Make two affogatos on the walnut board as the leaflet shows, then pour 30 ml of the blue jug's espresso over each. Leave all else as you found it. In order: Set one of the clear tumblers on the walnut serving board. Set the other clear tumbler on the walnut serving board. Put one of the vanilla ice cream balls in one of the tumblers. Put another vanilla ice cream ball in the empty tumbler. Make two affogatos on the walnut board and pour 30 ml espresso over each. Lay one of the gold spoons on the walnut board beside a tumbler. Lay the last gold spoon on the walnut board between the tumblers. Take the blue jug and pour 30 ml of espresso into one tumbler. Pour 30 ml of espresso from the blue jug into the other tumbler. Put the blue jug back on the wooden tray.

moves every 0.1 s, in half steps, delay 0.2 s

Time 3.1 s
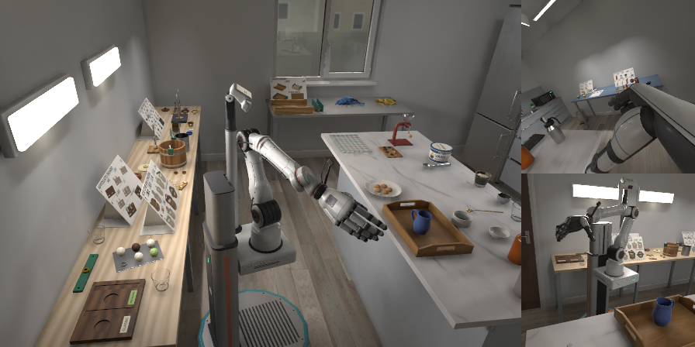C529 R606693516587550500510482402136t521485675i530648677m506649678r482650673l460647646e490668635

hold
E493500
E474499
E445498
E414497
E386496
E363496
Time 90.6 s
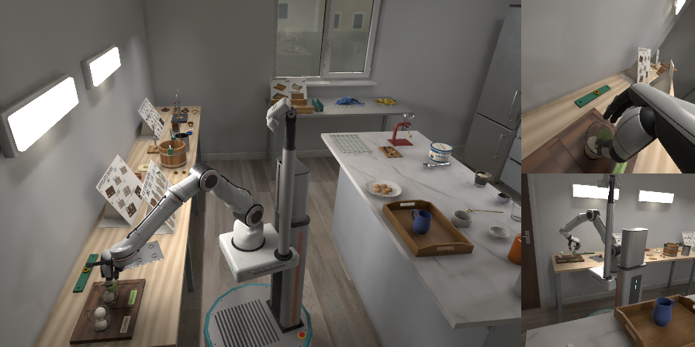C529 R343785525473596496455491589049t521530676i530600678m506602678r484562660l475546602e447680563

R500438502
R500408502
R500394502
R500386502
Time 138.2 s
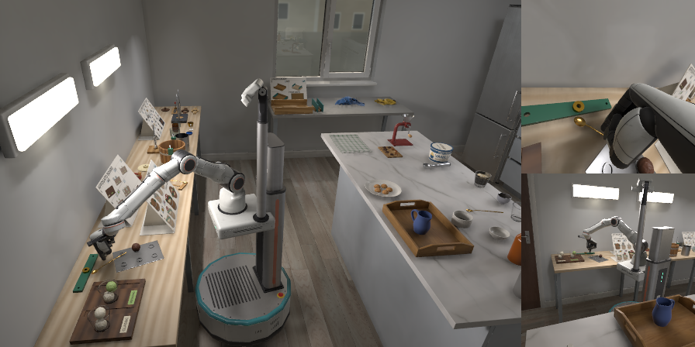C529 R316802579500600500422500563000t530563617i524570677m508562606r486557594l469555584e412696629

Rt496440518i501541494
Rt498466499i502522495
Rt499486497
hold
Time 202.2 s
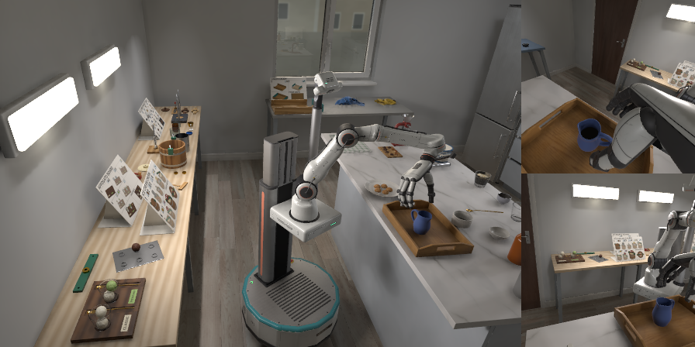C529 R691729602515591462407500464105t521504677i530630678m506630678r482631673l460632653e609670657

R502514491t500504500i500496500m500496500r500497500l500497501
R505532484t500505500i500495500m500495500r500496500l500496502
R505540481500498500500i500495500m500495500r500496500
R504538483t500504500i500495500m500495500r500496500l501493501
R504538483t500504500i500495500m500495500r500495500l500496500
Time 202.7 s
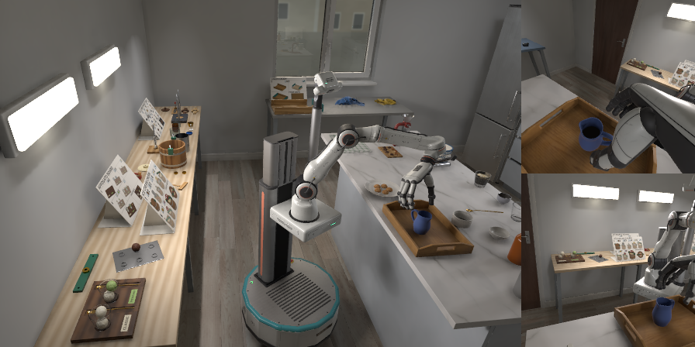C529 R692732600515591462407500464098t521507677i530626678m506627678r483628673l460630654e610671656

R504540483t500504500i500495500m500495500
R504538483t500504500i500495500m500495500r500495500l499504498
R503536484t500504500i500495500m500495500r500495500l499505498
R503534484t500504500i500495500m500495500r500495500l499505498
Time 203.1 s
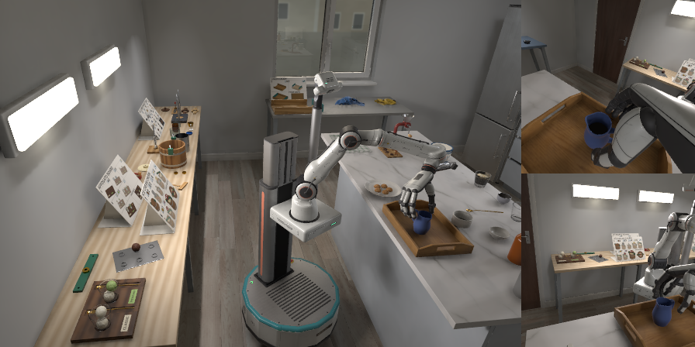C529 R694741596515591462407500463087t521511677i530620678m506621678r483622673l462619657e612672655

R502528488t500504500i500495500m500495500r500495500l499505498
R499516494t500504500i500495500m500495500r500495500l499509497
Rt500504500i500495500m500495500r500495500
Rt500504500i500499500m500495500r500495500
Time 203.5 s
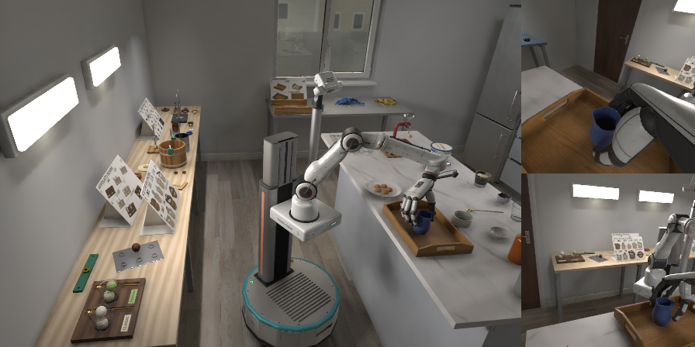C529 R695749593515591462407500463076t521516677i530613678m506614678r483616673l462619657e615674653

Rt500504500i500501500m500501500r500495500
Rt500504500r500495500
Rt500504500r500495500
Rt500504500i500497500m500497500
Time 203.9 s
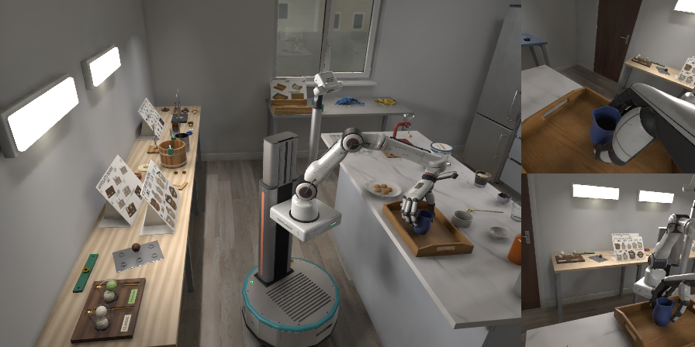C529 R695750593515591462407500463068t522521677i530611678m506610678r483610673l462622656e615674653

Rt501513498i500492499m500494499
Rt501522496i499487498m500492498l499505499
Rt501524496i499488498
Rt501524495i499486498m500491498r499498500
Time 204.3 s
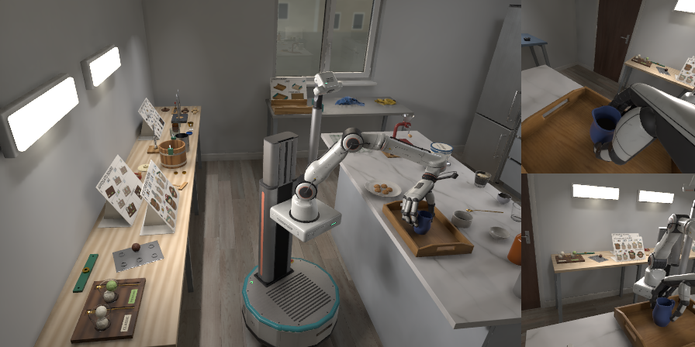C529 R695750593515591462407500463065t522524677i530610678m506610678r483605673l462622656e615674653

Rl499500500
R497494500l500499500
R497472500t501524496
R497442497500498500500
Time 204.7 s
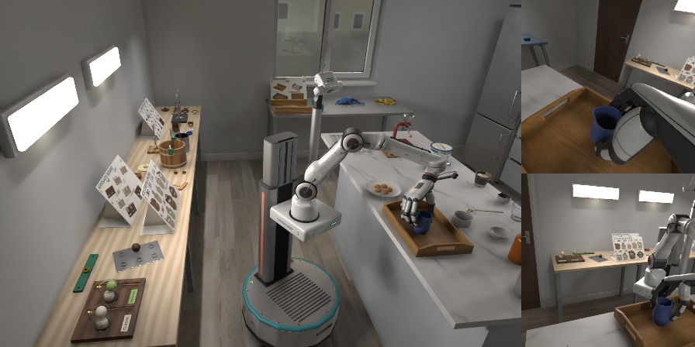C529 R695750593515591462407500463063t522525676i529609678m505610678r482604673l461627655e615674653

R494412498500496500500l500499500
R487402494500494500500
R462412480500492500500
R435436463500490500500
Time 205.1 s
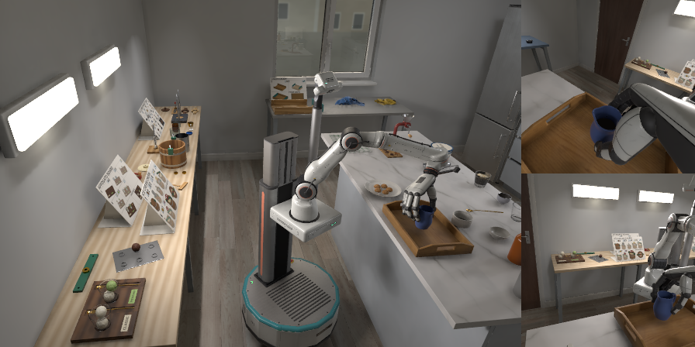C529 R695739593515591462408500461063t521525676i529609678m505610678r482603673l461625655e613673653

R416464451500488500500
R407482446500488500500
R405492446500488500500
R406492447500488500500
